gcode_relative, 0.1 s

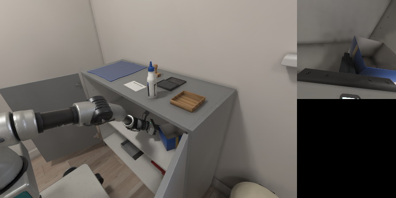R 792 -49 25, 76 -50 -41, -50 -86 12, 0. Camera 199 -533 730, 57 65 -51, 72 -69 -7

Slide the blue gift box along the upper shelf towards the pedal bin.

G91 G1 X-6.1 Y-16.5 Z0.0 A0.0 B-0.1 C-1.8 S0.0
